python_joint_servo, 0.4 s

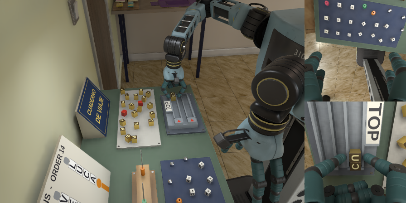R joints 108 77 -123 128 -97 76 -121, 365 -290 921, 0 0 -100, 99 -14 0, 29, tips 19 -23 131, 19 22 131, -19 -19 81, -19 12 105. L joints 127 69 -109 128 -70 95 -32, 360 241 1091, 0 0 -100, 0 -100 0, 112, tips 19 66 131, 19 -66 131, -19 -66 131, -19 66 131. Torso joints 723. Base. Camera 607 480 1504, -15 -77 -62, -98 21 -3
right.servo_j([1.877, 1.349, -2.140, 2.236, -1.688, 1.318, -2.119])
right.gripper.move(0.029)
right.move_thumb(0.019, -0.023, 0.131)
right.move_index(0.019, 0.022, 0.131)
right.move_middle(-0.019, -0.019, 0.081)
right.move_ring(-0.019, 0.012, 0.105)
left.servo_j([2.216, 1.204, -1.901, 2.236, -1.225, 1.651, -0.562])
left.gripper.move(0.112)
left.move_thumb(0.019, 0.066, 0.131)
left.move_index(0.019, -0.066, 0.131)
left.move_middle(-0.019, -0.066, 0.131)
left.move_ring(-0.019, 0.066, 0.131)
torso.move(0.723)
base.move(0.000, 0.000, 0.000)

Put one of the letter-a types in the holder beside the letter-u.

right.servo_j([1.887, 1.355, -2.131, 2.241, -1.677, 1.333, -2.122])
right.gripper.move(0.024)
right.move_thumb(0.019, -0.021, 0.130)
right.move_index(0.019, 0.020, 0.131)
right.move_middle(-0.019, -0.022, 0.085)
right.move_ring(-0.019, 0.020, 0.095)
